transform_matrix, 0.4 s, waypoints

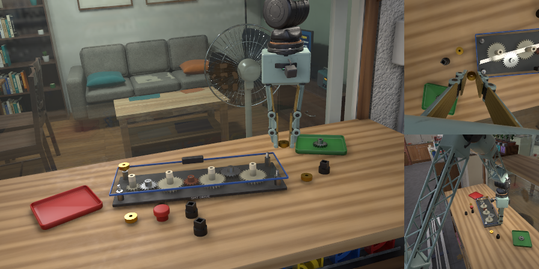R 656 346 92, 0 1 -100, 41 91 1, 28. Base. Camera -227 786 495, 91 -22 -36, -26 -96 -7
matrix: -0.914 0.405 0.003 0.656 0.405 0.914 0.010 0.346 0.001 0.010 -1.000 0.092; gripper: 0.028
base: 0.000 0.000 0.000

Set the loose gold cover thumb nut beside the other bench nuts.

matrix: -0.538 0.843 -0.001 0.649 0.843 0.538 -0.003 0.311 -0.002 -0.003 -1.000 0.062; gripper: 0.000
